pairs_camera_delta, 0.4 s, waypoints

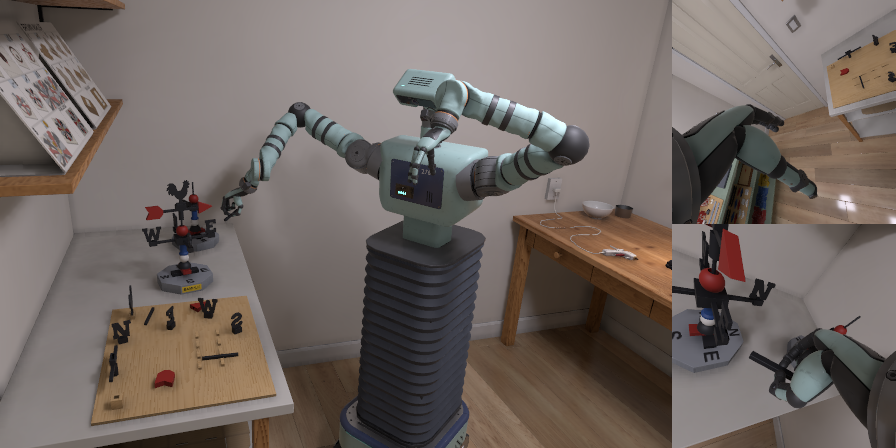R -367 -24 1817, -10 98 16, -91 -15 38, 0, tips 15 29 90, 16 45 92, 6 37 53. L 205 -115 1230, -4 94 35, 62 -25 74, 81, tips 13 10 103, 18 -89 104, 3 -90 105. Base. Camera 807, 4 -94 -34

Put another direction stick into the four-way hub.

R: position x=-42 y=-39 z=+86 rotation rx=-2.0 ry=+10.1 rz=+5.3 thumb thumb_x=+0 thumb_y=+4 thumb_z=-1 index index_x=+0 index_y=-3 index_z=-2 middle middle_x=+0 middle_y=+0 middle_z=+2 | L: position x=+0 y=+0 z=+0 rotation rx=+0.1 ry=+0.0 rz=+0.0 | base forward=+0 left=+0 turn_left=+0.0
